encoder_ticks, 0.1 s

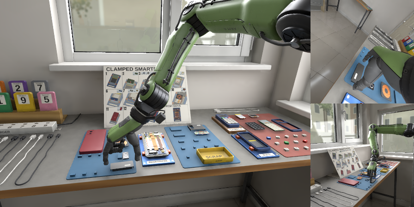R joints -52 103 115 -22 100, 400 -389 31, 0 0 -100, 100 7 0, 55, tips 15 -1 125, 15 94 125, 6 43 74, -10 40 66. Torso joints 649. Base. Camera 383 94 375, -16 -93 -32, -99 17 2
1452,3219,3353,1796,3183,55,15,-1,125,15,94,125,6,43,74,-10,40,66,649,0,0,2048

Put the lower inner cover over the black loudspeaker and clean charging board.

1453,3222,3353,1795,3186,55,15,-1,125,15,94,125,6,43,75,-10,40,66,630,0,0,2048
